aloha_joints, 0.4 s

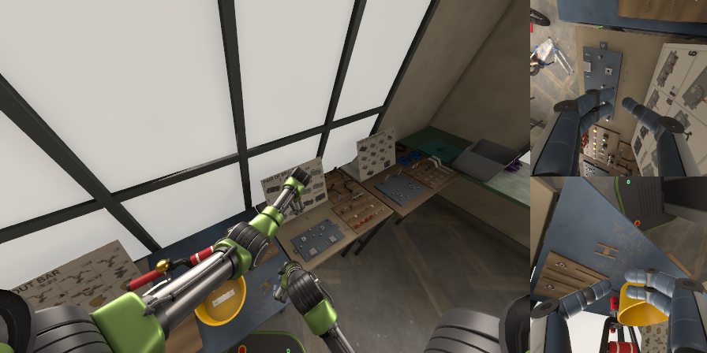R joints -37 -27 137 -20 -74 -121, 314 -49 949, 3 32 -95, -96 26 6, 16, tips 0 -17 129, 12 16 131, -12 16 130. L joints -33 49 44 -20 -81 -111, 638 -150 966, -21 -22 -95, 80 52 -29, 11, tips 0 13 144, 12 -14 146, -12 -14 146. Torso joints 693. Base. Camera 116 -1 1703, 72 1 -69, 1 -100 0
[-0.579, 0.854, 0.777, -0.345, -1.416, -1.931, 0.08, 0.000, 0.013, 0.144, 0.012, -0.014, 0.146, -0.012, -0.014, 0.146, -0.651, -0.476, 2.393, -0.346, -1.296, -2.116, 0.13, 0.000, -0.017, 0.129, 0.012, 0.016, 0.131, -0.012, 0.016, 0.130, 0.693, 0.000, 0.000, 0.000]

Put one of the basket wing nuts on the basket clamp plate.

[-0.579, 0.855, 0.775, -0.345, -1.415, -1.931, 0.11, 0.000, 0.016, 0.146, 0.012, -0.014, 0.146, -0.012, -0.015, 0.146, -0.370, -0.533, 2.419, -0.354, -1.391, -1.916, 0.13, 0.000, -0.017, 0.129, 0.012, 0.016, 0.130, -0.012, 0.016, 0.130, 0.693, 0.000, 0.000, 0.000]
